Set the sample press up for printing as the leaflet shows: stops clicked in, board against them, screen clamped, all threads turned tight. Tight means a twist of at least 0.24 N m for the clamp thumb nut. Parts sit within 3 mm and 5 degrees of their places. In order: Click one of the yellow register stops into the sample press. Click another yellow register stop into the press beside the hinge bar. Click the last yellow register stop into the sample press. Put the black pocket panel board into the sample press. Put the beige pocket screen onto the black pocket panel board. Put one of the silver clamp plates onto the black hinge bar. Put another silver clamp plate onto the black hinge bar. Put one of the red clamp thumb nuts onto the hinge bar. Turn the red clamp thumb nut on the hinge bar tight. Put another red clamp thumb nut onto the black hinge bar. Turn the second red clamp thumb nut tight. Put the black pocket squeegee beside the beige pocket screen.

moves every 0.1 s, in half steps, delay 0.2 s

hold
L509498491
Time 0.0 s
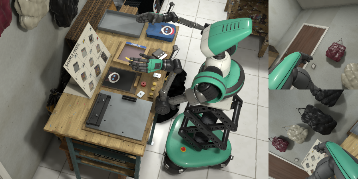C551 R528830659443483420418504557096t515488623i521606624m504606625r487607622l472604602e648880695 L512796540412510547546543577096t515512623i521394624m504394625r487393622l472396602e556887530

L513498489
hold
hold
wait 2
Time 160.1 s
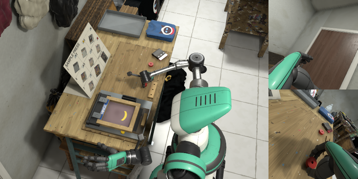C551 R531902583500600500525500597028t515525624i524567625m506568625r490540564l478539558e606846581 L467796401408510538538543582096t515512623i521394624m504394625r487393622l472396602e510887397

R500496500l501501498
R500482500r500500497l500500498
R498466498l500500498
R491460491500488500500
R480466481500476500500r499501498l500501498e496490502
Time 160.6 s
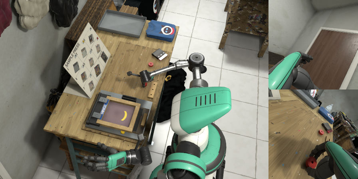C551 R530901583500600500525500597026t515526624i524567625m506567625r491540560l479540555e606846581 L467796402408510538538543582096t515512623i521394624m504394625r487393622l472396602e510887397

R474474474500468500500e496490502
R472480470500464500500e496494502
R472486470500462500500r500501499l500501499e496498502
R470486470500462500500e496496502
R470486470500462500500e494494502
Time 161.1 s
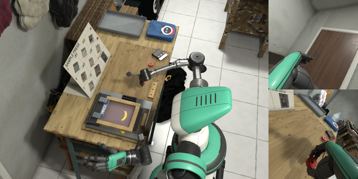C551 R525893578500600500504500600026t515526624i524567625m506567625r490541557l478541552e605844581 L467796401408510538538543582096t515512623i521394624m504394625r487393622l472396602e511887397

R472486470500462500500t504528490r500502499
R472486470500462500500
R472486470500462502500
R470486470500462502500
R470486470500462500500
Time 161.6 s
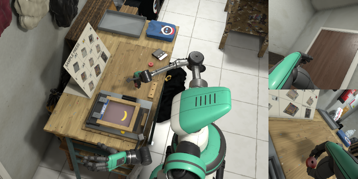C551 R517889570501600500469500595026t515526624i524567625m506567625r490543556l478542551e603843581 L467796401408510538538543582096t515512623i521394624m504394625r487393622l472396602e510887397

R472486470500462500500
R472488470500462500500
R472488470500462500500
R470488470498462500500
R470488470498462500500
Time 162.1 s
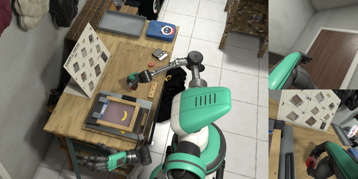C551 R510886563500600501441500580026t515526624i524567625m506567625r490543556l478542551e601842581 L467796401408510538538543582096t515512623i521394624m504394625r487393622l472396602e510887397

R472488472500462502500
R472486472500462502500
R472488470500462500500
R470488470500464500500e482488501
R470490470500464500500e484486499
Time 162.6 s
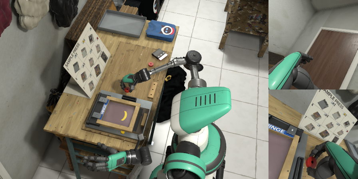C551 R501883554500600500414500552026t515526624i524567625m506567625r490543556l478542551e598841581 L467796401408510538538543582096t515512623i521394624m504394625r487393622l472396602e510887397

R470488472498462500500
R472488470498462500500
R472488470500462502500
R472490470500462502500
R470490472500462500500
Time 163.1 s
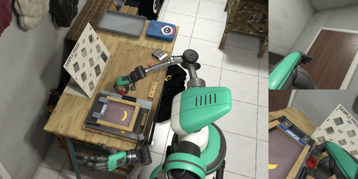C551 R493880546501600500402501519026t515526624i524567625m506567625r490543556l478542551e593838581 L467796401408510538538543582096t515512623i521394624m504394625r487393622l472396602e511887397

R470490470500462500500
R472490470500462500500
R472490472500464500500
R470490472500464500500
R470492470498462500500e461492489
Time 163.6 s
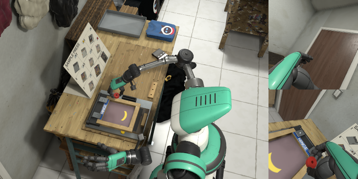C551 R485877538500600501401500483026t515526624i524567625m506567625r490543556l478542551e585837579 L467796401408510538538543582096t515512623i521394624m504394625r487393622l472396602e511887397

R470492470498462500500e461490487
R472490472500462500500
R472490470500462500500
R472492470500462500500
R470492470500462502500i497483495m500488496
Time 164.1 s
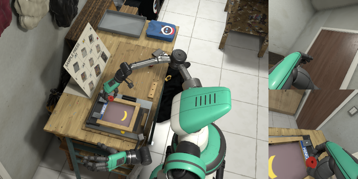C551 R477875530500600500413500451026t515526624i524567625m506567625r490543556l478542551e574835576 L467796401408510538538543582096t515512623i521394624m504394625r487393622l472396602e510887397

R470492472500464502500
R470492470500464500500
R472492470500462500500
R472492470500462500500
R470492470502462500500e446496456
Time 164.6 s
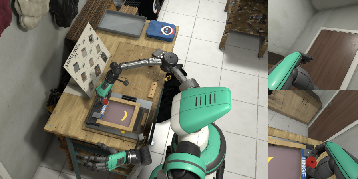C551 R469873523500600500435500424026t515526624i524568626m506567625r490543556l478542551e560836569 L467796402408510538538543582096t515512623i521394624m504394625r487393622l472396602e510887397

R470492470502462500500e444496450
R472492470500462500500e441496444
R472496470500464500500
R472502472502466500500
R480520480502474500500
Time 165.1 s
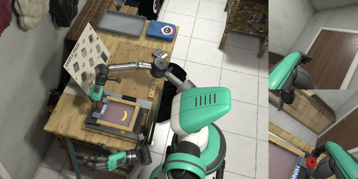C551 R461871515500600500466500406026t515526624i524568626m506567625r490543556l478542551e545836557 L467796401408510538538543582096t515512623i521394624m504394625r487393622l472396602e510887397

R487532487500482500500
R494524496
R500510500
hold
hold
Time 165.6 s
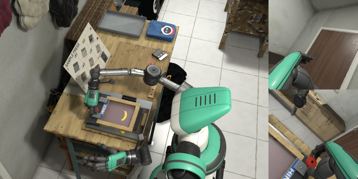C551 R456876510500600500487500401026t515526624i524568626m506567625r490543556l478542551e537838546 L467796401408510538538543582096t515512623i521394624m504394625r487393622l472396602e510887397

R504522504
R507546507498500500500
R507548507
R504532506
R504520502
